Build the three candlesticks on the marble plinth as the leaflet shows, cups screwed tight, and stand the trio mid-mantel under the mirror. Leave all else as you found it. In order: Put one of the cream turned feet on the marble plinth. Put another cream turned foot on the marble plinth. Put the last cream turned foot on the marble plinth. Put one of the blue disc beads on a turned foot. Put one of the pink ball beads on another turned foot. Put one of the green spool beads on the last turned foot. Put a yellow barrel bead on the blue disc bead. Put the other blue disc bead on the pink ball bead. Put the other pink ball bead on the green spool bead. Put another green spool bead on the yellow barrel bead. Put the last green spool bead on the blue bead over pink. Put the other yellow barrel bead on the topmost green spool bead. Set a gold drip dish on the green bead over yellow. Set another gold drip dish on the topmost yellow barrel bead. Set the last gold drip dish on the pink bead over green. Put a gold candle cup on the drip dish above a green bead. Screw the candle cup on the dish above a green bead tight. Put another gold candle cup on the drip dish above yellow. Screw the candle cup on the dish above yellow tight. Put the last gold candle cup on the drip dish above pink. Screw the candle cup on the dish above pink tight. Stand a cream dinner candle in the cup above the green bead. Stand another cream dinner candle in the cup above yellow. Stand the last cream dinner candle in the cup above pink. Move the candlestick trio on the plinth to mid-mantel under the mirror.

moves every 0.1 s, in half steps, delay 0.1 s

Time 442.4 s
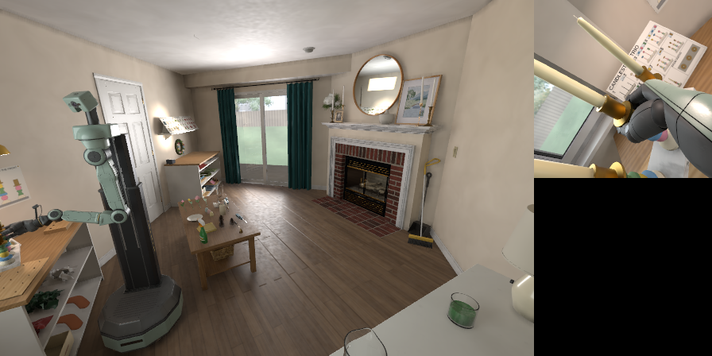C517 R122653516474509404406522528000t518551646i530567648m507566648r486553568e247660590

B508500516
B507500514
B506500512
B505500511
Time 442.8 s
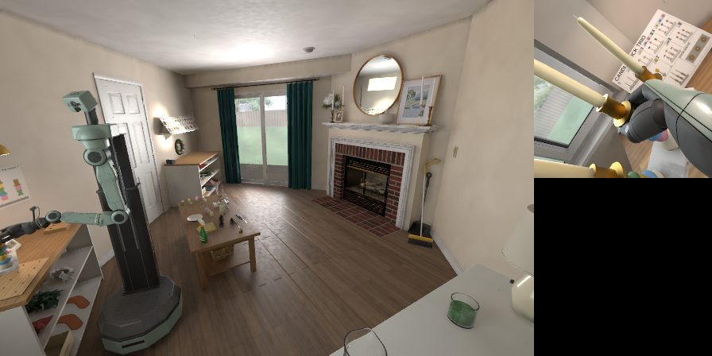C517 R127653507478509403405522523000t518551646i530567648m507566648r486553568e249660588

B504500509
B503500506
hold
B501500501
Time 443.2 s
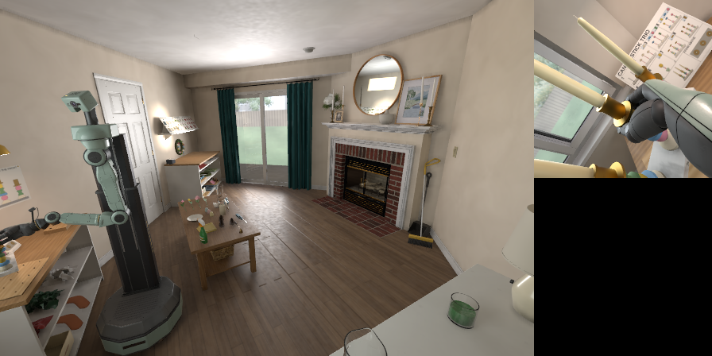C517 R130653503480509402405522521000t518551646i530567648m507566648r486553568e250660586

B501500502
B502500505
B504500508
B505500510
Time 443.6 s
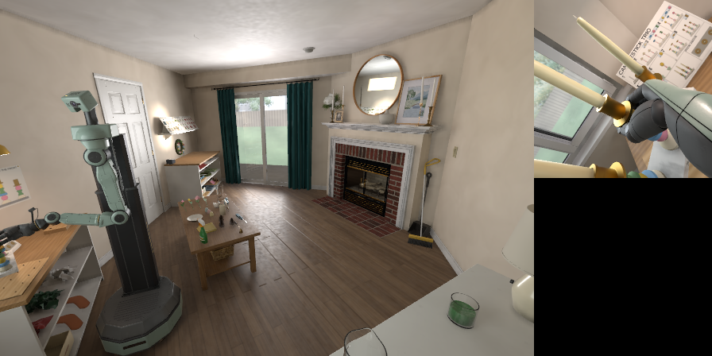C517 R131653502481509402405522520000t518551646i530567648m507566648r486553568e250660586

B506500512
B507500513
B507500515
B507500516
